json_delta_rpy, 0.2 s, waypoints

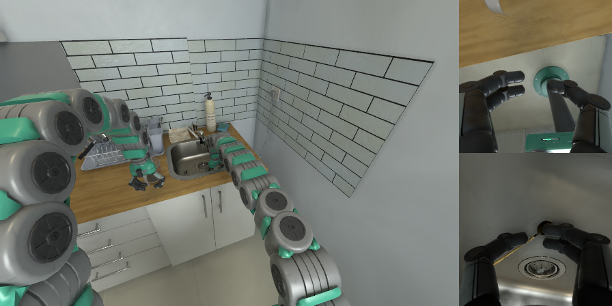R 881 -126 6, 17 2 -99, -47 88 -7, 20, tips 0 -19 130, 12 18 131, -12 18 131. L 603 184 241, 0 0 -100, -14 -99 0, 30, tips 0 25 130, 12 -23 131, -12 -23 131. Camera 35 -20 797, 78 -19 -60, -23 -97 0

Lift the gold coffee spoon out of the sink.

{"right": {"position": {"x": 1.7, "y": -6.2, "z": 13.7}, "rotation": {"roll": 2.2, "pitch": 1.1, "yaw": -8.4}, "grip": 0.17, "thumb": {"thumb_x": 0.0, "thumb_y": 0.1, "thumb_z": 0.0}, "index": {"index_x": 0.0, "index_y": 0.7, "index_z": -0.7}, "middle": {"middle_x": 0.0, "middle_y": 0.2, "middle_z": 0.1}}, "left": {"position": {"x": 0.0, "y": -0.4, "z": 0.0}, "thumb": {"thumb_x": 0.0, "thumb_y": -0.3, "thumb_z": 0.3}, "index": {"index_x": 0.0, "index_y": -0.7, "index_z": -0.2}, "middle": {"middle_x": 0.0, "middle_y": -0.7, "middle_z": -0.2}}}
